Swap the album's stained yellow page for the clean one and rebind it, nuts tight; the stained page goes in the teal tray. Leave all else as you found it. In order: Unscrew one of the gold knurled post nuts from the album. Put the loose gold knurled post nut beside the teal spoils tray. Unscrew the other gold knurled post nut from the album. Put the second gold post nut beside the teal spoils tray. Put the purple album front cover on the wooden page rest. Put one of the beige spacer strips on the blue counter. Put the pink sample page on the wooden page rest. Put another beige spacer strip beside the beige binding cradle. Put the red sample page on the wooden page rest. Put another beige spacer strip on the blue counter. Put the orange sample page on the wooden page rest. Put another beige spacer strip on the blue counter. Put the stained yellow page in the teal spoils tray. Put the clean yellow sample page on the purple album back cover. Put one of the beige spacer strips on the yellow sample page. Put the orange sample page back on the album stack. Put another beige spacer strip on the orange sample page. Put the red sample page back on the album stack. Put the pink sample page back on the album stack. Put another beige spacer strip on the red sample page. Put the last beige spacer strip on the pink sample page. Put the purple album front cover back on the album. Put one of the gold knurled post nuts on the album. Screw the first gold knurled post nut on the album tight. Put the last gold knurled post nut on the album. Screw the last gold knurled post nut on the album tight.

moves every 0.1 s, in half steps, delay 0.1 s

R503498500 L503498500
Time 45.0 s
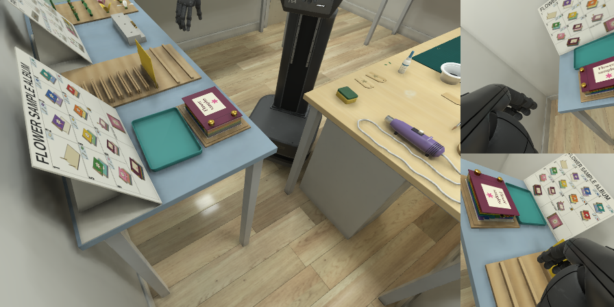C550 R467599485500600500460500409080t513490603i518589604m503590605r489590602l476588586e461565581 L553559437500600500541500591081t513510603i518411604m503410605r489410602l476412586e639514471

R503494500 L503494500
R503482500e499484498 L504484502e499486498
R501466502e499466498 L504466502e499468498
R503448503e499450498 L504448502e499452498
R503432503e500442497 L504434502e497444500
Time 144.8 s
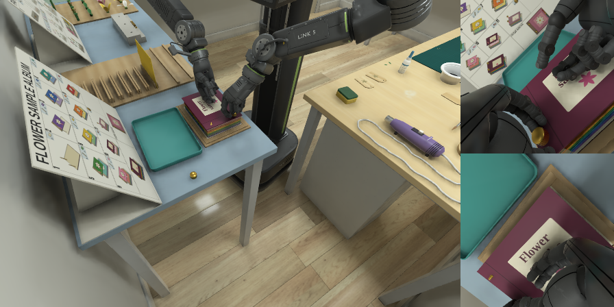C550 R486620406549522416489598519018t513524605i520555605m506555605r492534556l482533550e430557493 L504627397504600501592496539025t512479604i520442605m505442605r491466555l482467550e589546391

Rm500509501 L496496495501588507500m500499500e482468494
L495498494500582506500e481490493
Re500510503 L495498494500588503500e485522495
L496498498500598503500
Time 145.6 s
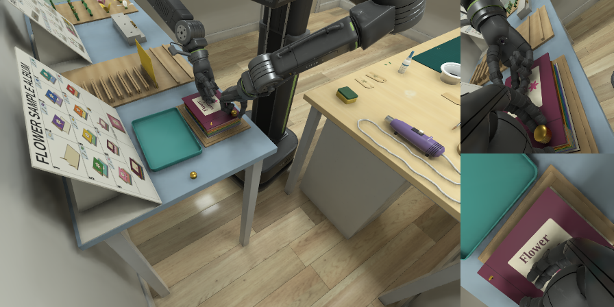C550 R486621406549522416489598519018t513524605i520555605m505555605r492534556l482533550e430557493 L504627395501600499574498433025t512479604i520442605m505442605r492466555l482467550e583547389

Rm500509501 L494496505503656500500t500497500i500504500m500504500e371502487
L495498504502656499500t500496500i500505500m500505500e361486495
Re500516506 L497498503502638499500i500505500m500505500e370474498
L498498501500596497500t500497500i500505500m500505500
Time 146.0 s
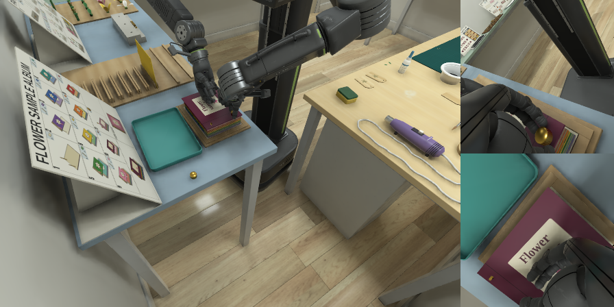C550 R486621406549522416489598519018t513524605i520555605m505555605r492534556l482533550e430557493 L503627396499600500490500401018t512476604i520446605m505445605r492466555l482467550e559547386

Lt500497500i500505500m500505500e443478504
Li499500500m500505500
L502498499499488498500i500499500m500505500
L502500499499438498500t501497499i499504499m500501499
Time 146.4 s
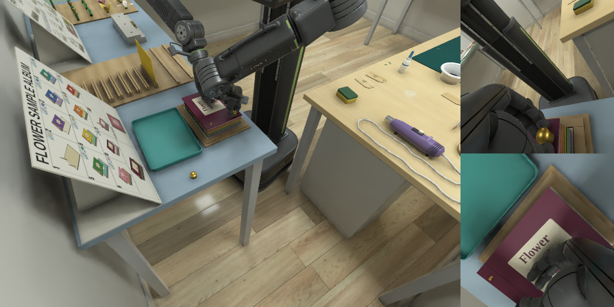C550 R486621406549522416489598519018t513524605i520555605m505554605r492534556l482533550e430557493 L503627396500600501460501408013t512475604i520448606m505450606r492466555l482467550e553545386

L502500499499392498500t501492498i499508498m500503498r500500498l500500498
L503500500500362500500t501488496i499509497m499506496
L504498499500350500500r500500497
Rm501510501 L503498500501344502500t503488496m499506497l501500498
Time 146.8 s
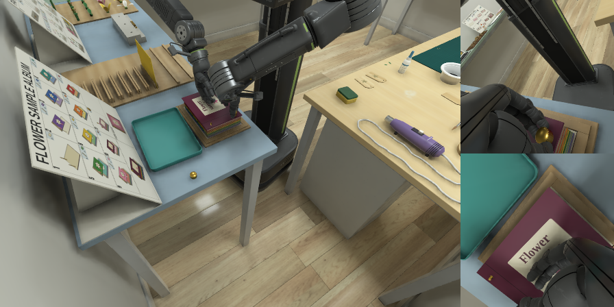C550 R486621406549522416489598519018t513524605i520555605m505554605r492534556l482533550e430557494 L503627396501600499504499400011t512473604i520449605m505451605r492466554l482467549e563545386

L501496502501348502500m500506498r500500498e623506521
L501496502500362503500r500500498l501500498
L503496503500376503500t503489497r500500498l500500498
Re500508503 L501496504501386504500e564500519
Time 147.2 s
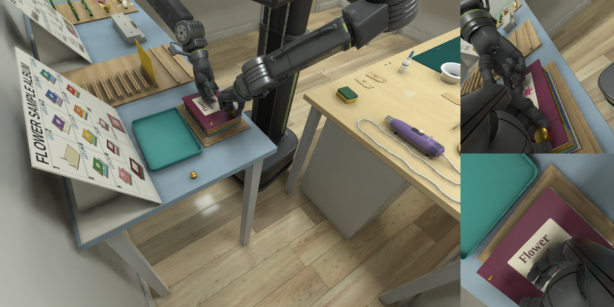C550 R486621406549522416489598519018t513524605i520555605m506554605r492534556l482533550e430557494 L504627396502600499576498435009t512472603i521449605m505451605r492467551l483467547e582546388

L501498507501394504500i498509498r500500498l500500498
L499498508501400504500
Rm500510501 L499498508501398504500
L498498507500386503500r499499499l500499499
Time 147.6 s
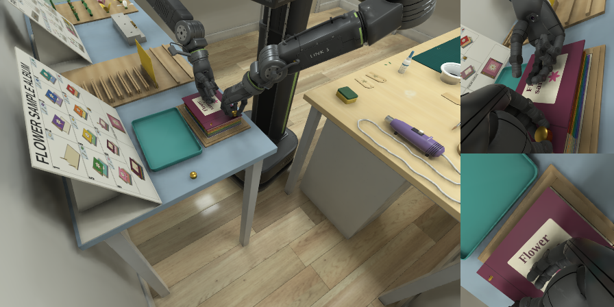C550 R486621406549522416489598519018t513524605i520555605m506554605r492534556l482533550e430557493 L504627396502600499599498489009t512472604i520449606m505451605r492467549l482467544e591546391

L498498504498370504500
L497496503497356505500
L495496504497352505500
L495496504497370505500t504489497m500507497r500499499l500499499e408538478
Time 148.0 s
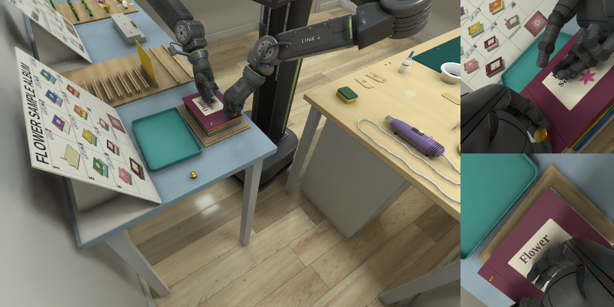C550 R486621406549522416489598519018t513524605i520555605m505554605r492534556l482533550e430557493 L504627396502600501579497561009t511472604i521450606m505451605r491466548l482466543e587553391

L494498508498394504500e384488472
L494498508498414501500e355426471
Re500510503 L494496505497424500500e336386480
L497494500496440498500t503490497m500508497r500499499e363396493
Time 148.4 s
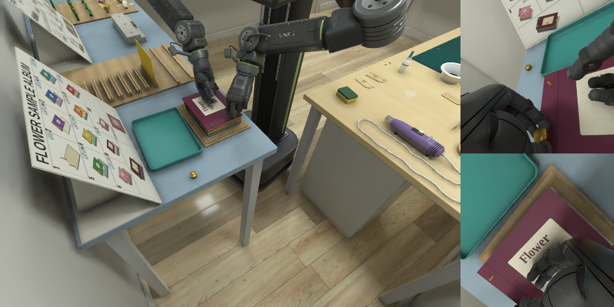C550 R486621406549522416488597519018t513524605i520555605m505555605r492534556l482533550e429557493 L504627397499600502531498595009t511471604i520450606m505448606r492465547l482465543e568547386

L499492498
L499490498
L500490500
hold
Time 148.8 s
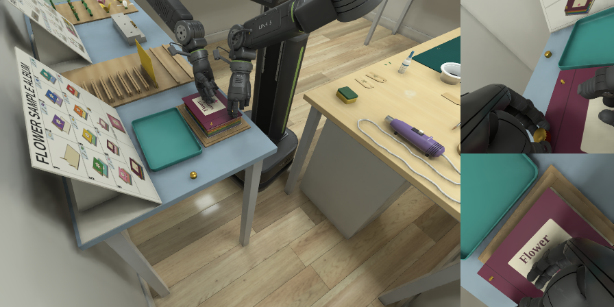C550 R486621406549522416489598519018t513524605i520555605m505554605r492534556l482533550e430557493 L504627397500600500511500599010t510472604i520451606m505449606r492464547l482465543e558540386

hold
Lt503488496i499506498m500507497
hold
hold
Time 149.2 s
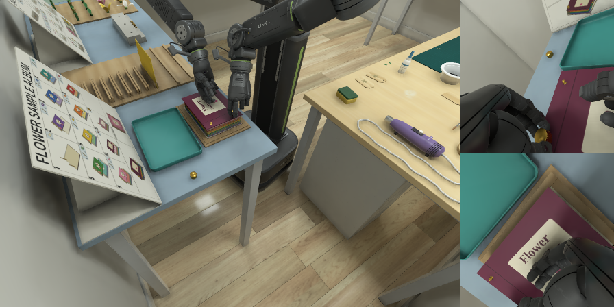C550 R486620406549522416489598519018t513524605i520555605m505554605r492534556l482533550e429557493 L504626396500600500511500599010t511473604i521451606m505449606r492464547l482465543e558539386

Rm500510502
hold
L500496503
L500500503t502490497i498505498m499506497
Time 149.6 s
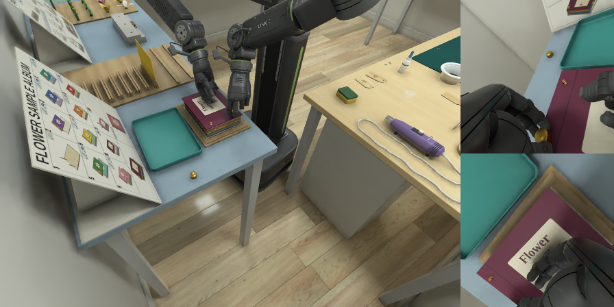C550 R486621406549522416489598519018t513524605i520555605m505555606r492534556l482533550e429557493 L504626396500600500511500599010t511472604i521450606m506449606r492464547l482465543e558539386

Rm500509500 L500502503t501496499i499502499m500502499
Lt500501500i500499500m500499500
Rm501509500
L500498503500504500500t500502500i500498500m500498500
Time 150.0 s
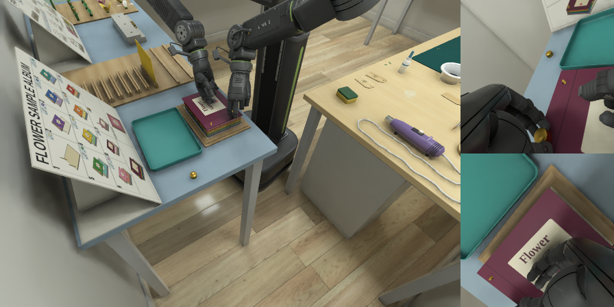C550 R486621406549522416489598519018t513524605i520555605m505554605r492534556l482533550e430557493 L504627396500600500511500599012t511474604i521449606m505448606r492464547l482465543e558539386

L498500501500542500500t500503500i500498500m500498500
L500500503500590500500t500505500i500494499m500494499r500500501l500500501e601516501
L501500502500630500500t501505500i500493500m500493499l500501503e658534510
L506500500500648500500i499495500m500496499r500501504l501502503e680548523
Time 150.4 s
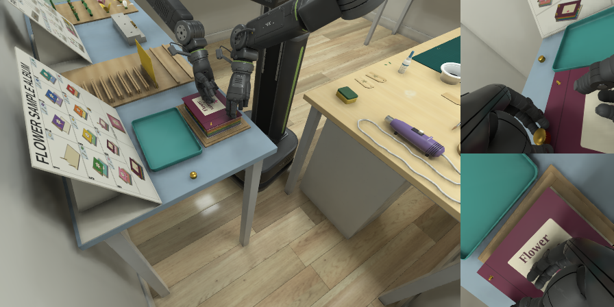C550 R486621406549522416489598519018t513524605i520555605m505554605r492534556l482533550e430557493 L503627397500600501529499596018t511476604i521446606m505445606r492464547l482465543e563539386

Re500510503 L506498498498652501500m500499500l500501503e665548536
L506498498498650504500t501498500i499502500m500501500r500501507l500501505e618530534
L502496496500634506500t501495500i500506500m500505500
Rm499509502 L499496496501612507500m500505500
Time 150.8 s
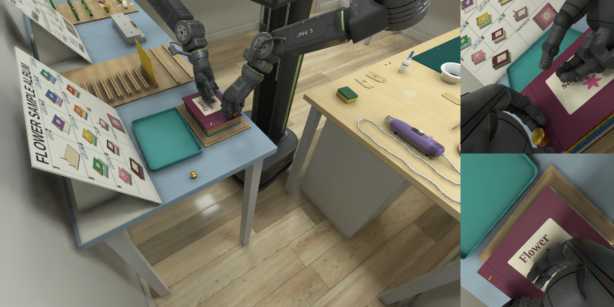C550 R486620406549522416489598519018t513524605i520555605m506555605r492534556l482533550e429557493 L504627397503600501589496545025t512479604i520442605m505441605r492466552l482467547e587546390

L498496494501592507500t500496500i500506500m500505500e480460496
L496496493500580506500t500497500i500506500m500499500e478478493
L496496493498560504500t500497500i500506500e488496495
Lt500496500i500501500m500498500e496512498
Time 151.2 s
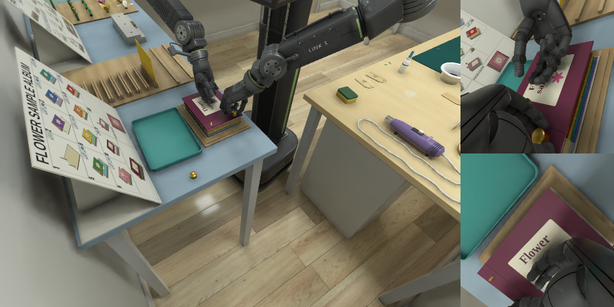C550 R486621406549522416489598519018t513524605i520555605m505555606r492534556l482533550e430557493 L504627396501600500599499484014t513474604i520449606m505445605r492466555l482467550e588542390

Rm500509500 L498498501500518503500t500499500i499503499m500502500
Rm501509500 L498498501501506502500t500493498i499506498m500505499r500500499l501500499
Re500508503 L500498503500482500500t500489496i499508497m500507498r500500497l501500498e514514504
Re500506503 L500500503500452500500t500492498i499506498m500503499e526524509
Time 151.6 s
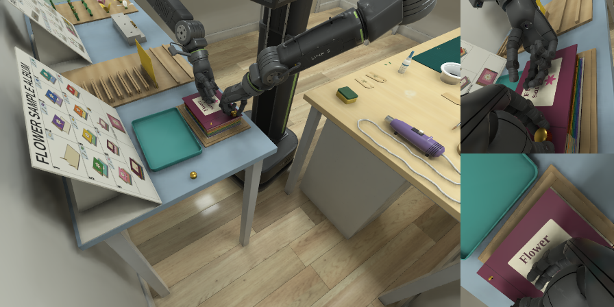C550 R486621406549522416489598519018t513524605i520555605m505554605r492534556l482533550e429557493 L504627396500600500596500473012t513473605i520450606m505447605r492466555l482467549e588544390

L501498504500428500500t500495498i499504498m500500499l501500498
L500498503500408500500t501494498i499505498m500501499r500500498l500500498
L498498501498390501500t502493498m500503499r500500498
L496496501497374503500t503492498i498506499m500505499r500500498l500500498
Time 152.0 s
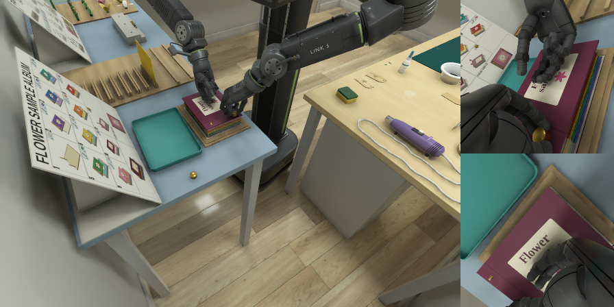C550 R486621406549522416489598519018t513524605i520555605m505554605r492534556l482533550e430557493 L504627396502600501600498504011t511472604i521450605m505446604r492466552l483467547e592547392

L496496501495360504500t503491497i498507498m500506498r500500498
Rm500510501 L494496500497354505500t503490497r500500498l501499498
L496496501495370504500i498508497r500500498e411534476
L494498505497396503500r500499498l500499499e390494473
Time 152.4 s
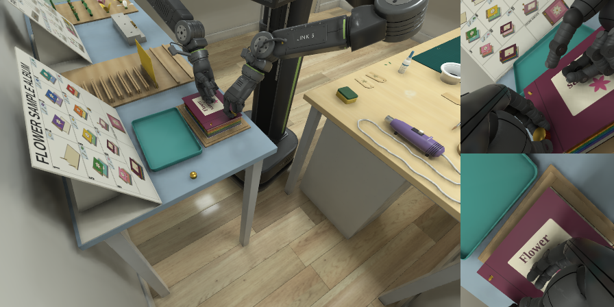C550 R486621406549522416489598519018t513524605i520555605m505554605r492534556l482533550e430557493 L504627396501600501572498569010t513471604i520451606m505447604r492466550l482467545e587553391

L495500507500416500500l500499499e360430472
Re500512503 L498498504499426498500e343390479
Rm501511502 L503494497496440495500t502491497m500508497r499499499l500499499e364394492
L506492495496460495500t501493498i500502500m499510497
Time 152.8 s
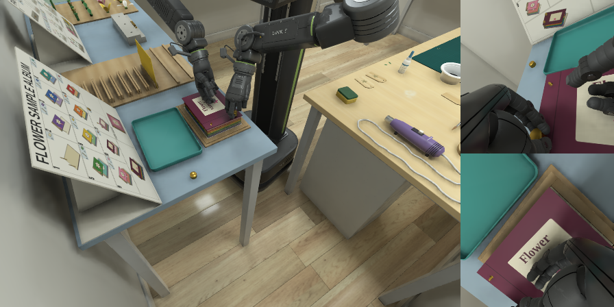C550 R486621406549522416489598519018t513524605i520555605m505554605r492534556l482533550e430557493 L503627397498600502528498596006t513468603i519455604m505445605r492465548l482466543e568548386

L507490496t499494498m499512496e454460505
L506490498
L506490498t498491497
Rm500510500
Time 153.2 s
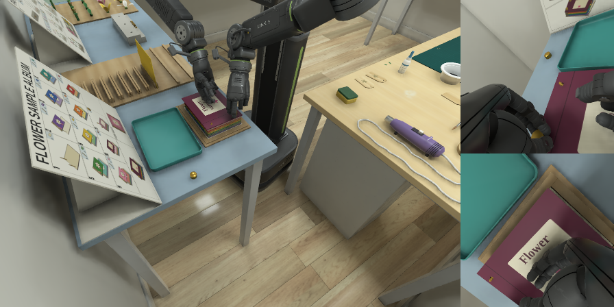C550 R486621406549522416489598519018t513524605i520555605m505555606r492534556l482533550e430557493 L503626397499600500511500599005t515469603i519456604m505446605r491464547l482465543e558539386

Rm500509500 Lt497496499i500502500m500506498
Lt497499500i501500500m500504499
L498500501i500499500r500500501l500501501
Li500499500
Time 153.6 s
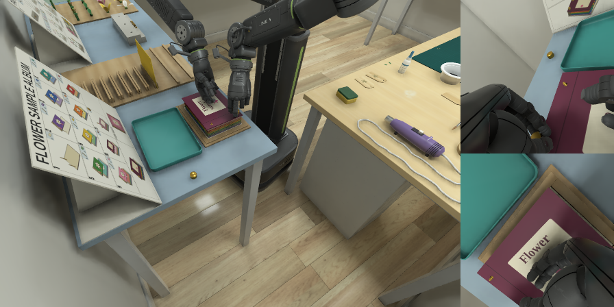C550 R486620406549522416489598519018t513524605i520555605m505555605r492534556l482533550e430557493 L504625396500600500510500599005t513470604i520458604m505447605r491464547l482465543e558538386

Lt499496499i500501500m500505498
hold
hold
hold
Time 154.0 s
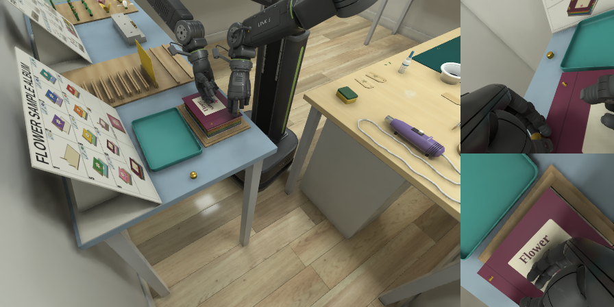C550 R486620406549522416489598519018t513524605i520555605m505555605r492534556l482533550e430557493 L504626397500600500510500599005t513470604i520458604m505448605r491465548l482466544e558538386

hold
hold
hold
hold
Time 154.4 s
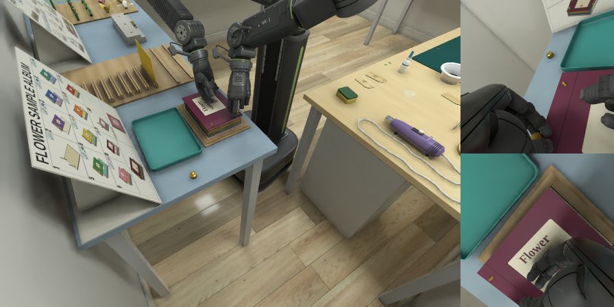C550 R486621406549522416489598519018t513524605i520555605m505555605r492534556l482533550e430557493 L503626397500600500510500599005t513470604i520458604m505448605r491465548l482466544e558538386

hold
hold
hold
hold
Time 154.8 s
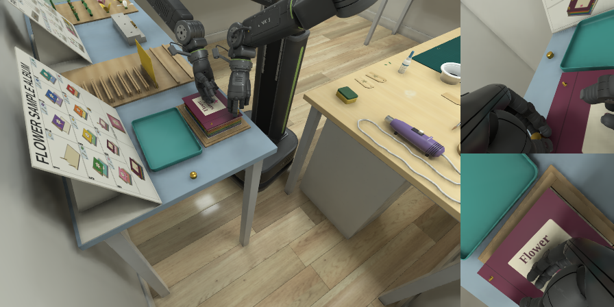C550 R486620406549522416489598519018t513524605i520555605m505555605r492534556l482533550e430557493 L503626396500600500510500599005t513470604i520458604m505448605r491465548l482466544e558538386

Rm500509502
hold
hold
hold
